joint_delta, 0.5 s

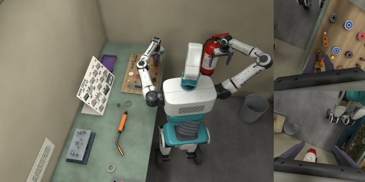R joints -16 128 24 112 -55 81 -148, 382 -336 219, 0 0 -100, 0 100 0, 128. L joints 87 11 -84 43 84 -92 48, 621 139 62, 0 0 -100, -28 96 0, 29. Torso joints 305. Base. Camera -770 321 1600, 58 1 -82, -8 -99 -7

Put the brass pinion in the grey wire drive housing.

L477499499501489520502500 B500500500
